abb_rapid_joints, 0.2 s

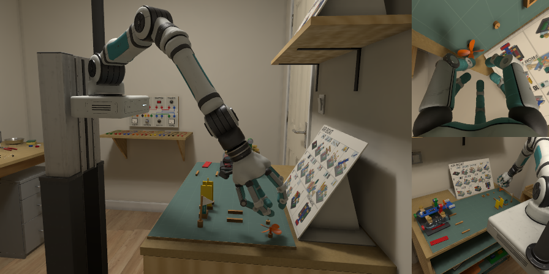R joints 40 64 74 53 26 -84, 682 -404 957, 53 1 -85, 85 -2 53, 41, tips 0 -29 147, 27 -9 147, 17 23 146, -17 23 146, -28 -9 147. Torso joints 861. Base. Camera 600 -1149 1245, -12 98 -15, 99 12 1
MoveAbsJ [39.8,64.1,74.1,53.1,25.7,-84.0], vmax, fine, tool0;
g_MoveTo 41.2;
Set_thumb [0.0,-28.7,146.6];
Set_index [27.5,-9.0,146.9];
Set_middle [17.1,23.1,146.3];
Set_ring [-17.0,22.7,146.1];
Set_little [-27.6,-8.6,146.8];
Set_torso [860.7];
Set_base [0.0,0.0,0.0];

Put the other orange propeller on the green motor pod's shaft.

MoveAbsJ [39.7,65.7,72.8,52.7,25.2,-85.1], vmax, fine, tool0;
g_MoveTo 41.8;
Set_thumb [0.0,-28.2,146.1];
Set_index [27.1,-9.1,146.1];
Set_middle [17.1,23.1,146.2];
Set_little [-27.7,-8.8,146.6];
Set_base [-0.1,0.0,0.0];
